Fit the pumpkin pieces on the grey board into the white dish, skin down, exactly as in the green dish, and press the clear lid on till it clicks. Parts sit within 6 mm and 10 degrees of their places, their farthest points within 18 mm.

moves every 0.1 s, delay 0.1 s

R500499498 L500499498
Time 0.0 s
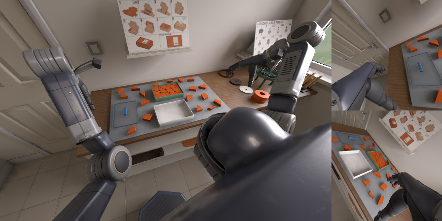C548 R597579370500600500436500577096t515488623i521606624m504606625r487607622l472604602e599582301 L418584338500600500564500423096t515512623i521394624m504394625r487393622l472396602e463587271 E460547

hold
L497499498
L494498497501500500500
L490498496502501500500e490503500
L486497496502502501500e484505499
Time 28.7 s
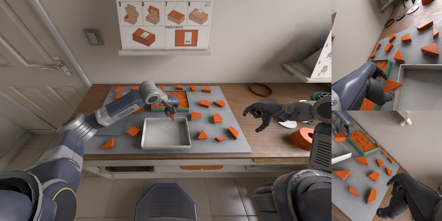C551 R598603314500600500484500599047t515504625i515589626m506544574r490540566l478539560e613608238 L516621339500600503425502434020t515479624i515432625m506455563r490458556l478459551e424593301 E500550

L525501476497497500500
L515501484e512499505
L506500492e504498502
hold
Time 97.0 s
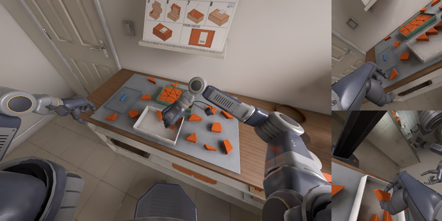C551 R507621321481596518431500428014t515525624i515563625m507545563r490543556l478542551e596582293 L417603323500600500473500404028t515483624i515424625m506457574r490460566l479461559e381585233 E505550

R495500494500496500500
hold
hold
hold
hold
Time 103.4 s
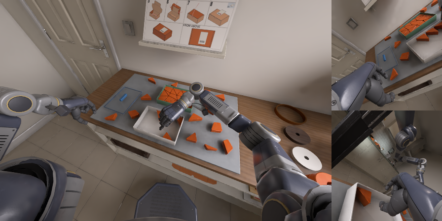C551 R502621320451586484441454434021t515521624i515572626m506544574r490540566l478539559e589596291 L417603323500600500473500404028t515483624i515424625m506457574r490460566l479461559e381585233 E505550

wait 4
R505499498500502500500e506498497 Lt500508500i500491500
R510498497500505499500e513500492 Lt500516500i500483500
R517496496501510498500e522503485 Lt500516500i500484500
R522496495501513497500e528504478
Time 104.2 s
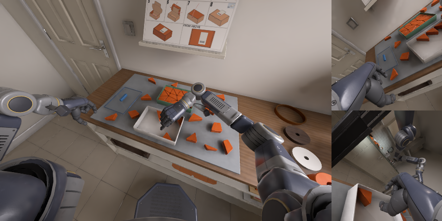C551 R504621320451586486438454436021t515521624i515572626m506544574r490540566l478539559e592596289 L417603323500600500473500404039t515490625i515416626m506457574r490460566l479461559e382586233 E505550

R526494494501515497500
R527494494501516496500 Li500499500
R527495494501516496500
R526495494500516496500e524501470 L502500499
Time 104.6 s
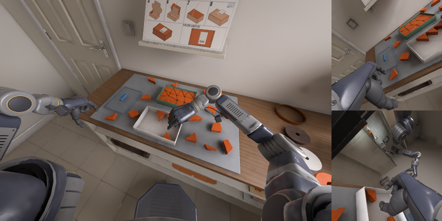C551 R514619318454589498423459451021t515521624i515572626m506544574r490540566l478539559e604598278 L417603323500600500473500404054t515500624i515406625m506457574r490460566l479461559e381585233 E505550

R526494494499516497500e523498469 L508500499500502500500
R527494494500516496500 L518501500500505500500
R527495494500516496500 L533504501500510500500
R526495494499516496500 L545506501500513500500
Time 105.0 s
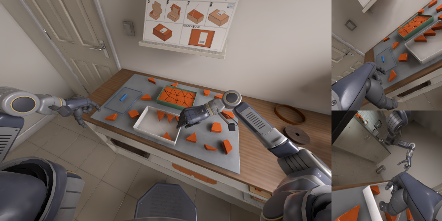C551 R527617316461591510410464475021t515521624i515572626m506544574r490540566l478539559e615598260 L422604323500600500468500405054t515500624i515406625m506457574r490460566l479461559e381586237 E505550

R526495495498517496500 L551506501500515500500e498500529
R526494495498517496500 L553507501500515500500e499498534
R526494495498516497500e512493471 L554507501500516500500e501499539
R526495495498516497500e511492471 L554507502501516500500e505499543
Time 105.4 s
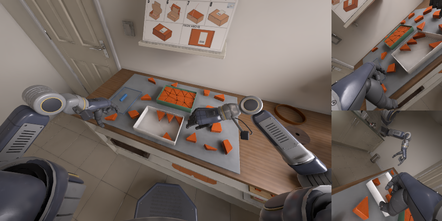C551 R537615315468594516405468496021t515521624i515572626m506544574r490540566l478539559e619597250 L441607324500600500450500413054t515500624i515406625m506457574r490460566l479461559e381586248 E505550

R526495495498517496500 L554507502501516500500e508499545
R525494495498517496500 L554507501500516500500e513500548
R526494495498516497500 L554507501500515500500e517499549
R526495495497516497500 L554507501500515499500e522499548
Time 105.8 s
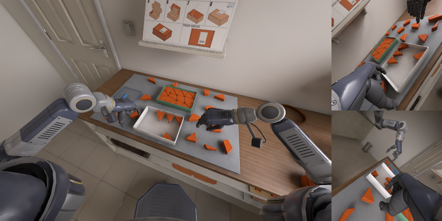C551 R550613313479596520407474525021t515521624i515572626m506544574r490540566l478539559e624593234 L468610325499600500428499430054t515500624i515406625m506457574r490460566l479461559e387585273 E505550

R526495495497517497500 L553507502500516499500e525499546
R526495495497517497500 L553507502501516499500e530499544
R526494496496517498500 L554507501501516499500e534499542
R526494496496517498500 L554507501500516500500
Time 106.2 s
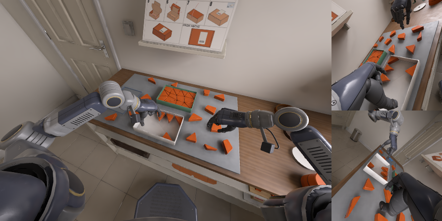C551 R562611311488597520415480549021t515521624i515572626m506544574r490540566l478539559e625588224 L492614325500600500414500449054t515500624i515406625m506457574r490460566l479461559e400584293 E505550

R526495496496517498500 L553507502500515500500
R526495495496517498500 L553506502501515499500
R526494495496517498500 L554505501501516499500e545497529
R526494496496517499500 L554504501500516499500e547494526
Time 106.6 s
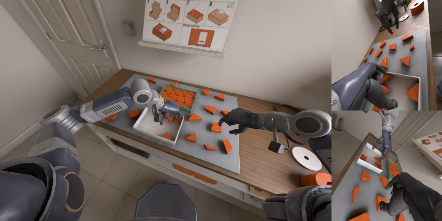C551 R574609309495599515431485571021t515521624i515572626m506544574r490540566l478539559e625584215 L516617326500600500404500471054t515500624i515406625m506457574r490460566l479461559e419583308 E505550

R526495496496517499500 L553503502500516499500e549495521
R526494496496518499500 L553503502501516499500e552496517
R526494496496518499500 L553503502501516499500
R526494496496517500500e500488491 L553503502500515500500
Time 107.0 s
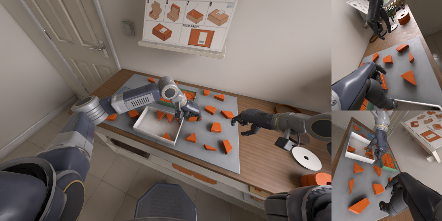C551 R586606307499599510452491587021t515521624i515572626m506544574r490540566l478539559e624579209 L540619327500600500400500496054t515500624i515406625m506457574r490460566l479461559e442581315 E505550

R526495496496517500500e500487492 L553503502500515500500
R526495496496518500500e500487493 L552504502501516499500
R525494496496517500500e501487494 L549508501501515499500
R523494496497515501500e500488496 L544510502501513499500
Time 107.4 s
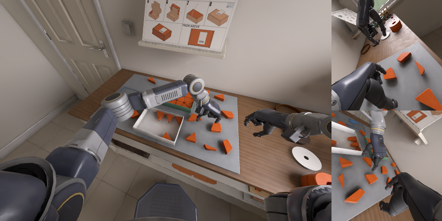C551 R598605305501600504477497597021t515521624i515572626m506544574r490540566l478539559e624574206 L563621328499600500402499520054t515500624i515406625m506457574r490460566l479461559e468579314 E505550

R517496497498512501500 L531510501500509499500
R510497498498508500500 L518508500500506499500
R504498498 L507505500
hold
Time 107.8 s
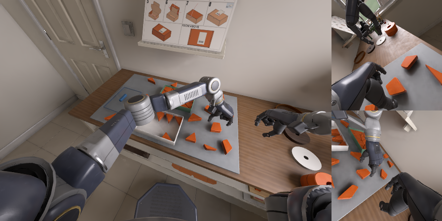C551 R605603304500600500492500600021t515521624i515572626m506544574r490540566l478539559e624571205 L576626328499600500405500532054t515500624i515406625m506457574r490460566l479461559e481578310 E505550

hold
L499499499
hold
hold
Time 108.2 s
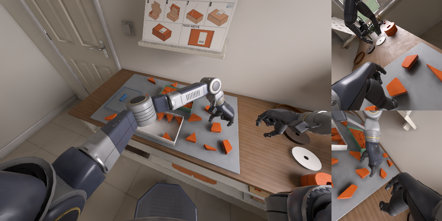C551 R605603304500600500492500600021t515521624i515572626m506544574r490540566l478539559e624571205 L576626328500600500405500532054t515500624i515406625m506457574r490460566l479461559e481578310 E505550

hold
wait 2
R498499499 L498499499
R497499499 L497499499
R497499500
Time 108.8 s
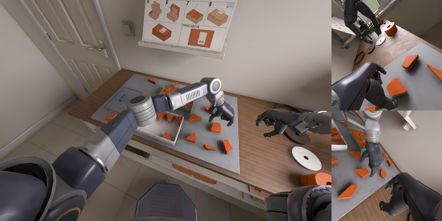C551 R605603304500600500492500600021t515521624i515572626m506544574r490540566l478539559e624571205 L576626328500600500405500532054t515500624i515406625m506457574r490460566l479461559e481578310 E505550

L498499500
hold
hold
L499505499t500496500i500504500
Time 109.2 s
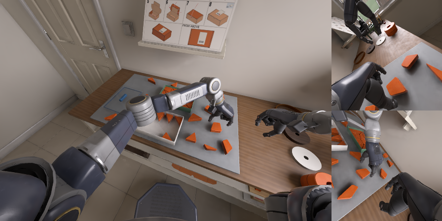C551 R605603305500600500492500600021t515521624i515572626m506544574r490540566l478539559e624571205 L576626328500600500405500532054t515500624i515406625m506457574r490460566l479461559e481578310 E505550

L499513500t500495500
L499519500500499500500t500495500i500504500
L500520500t500495500i500504500
L499515499t500495500i500504500
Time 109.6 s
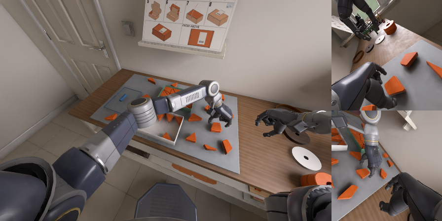C551 R605603305500600500492500600021t515521624i515572626m506544574r490540566l478539559e624571205 L576632329500600500405500531047t515496624i515410625m506457574r490460566l479461559e482582309 E505550

L499508499t500495500i500504500
L499503499t500496500i500505500
Lt500496500i500505500
Lt500496500i500505500
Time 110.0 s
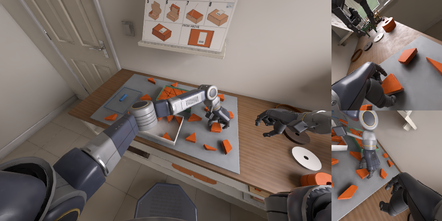C551 R605603305500600500492500600021t515521624i515572626m506544574r490540566l478539559e624571205 L576636329500600500405500531039t515490624i515416625m506457574r490460566l479461559e482583308 E505550

Lt500496500i500505500
Lt500497500i500505500
Lt500497500i500505500
Lt500497500i500505500
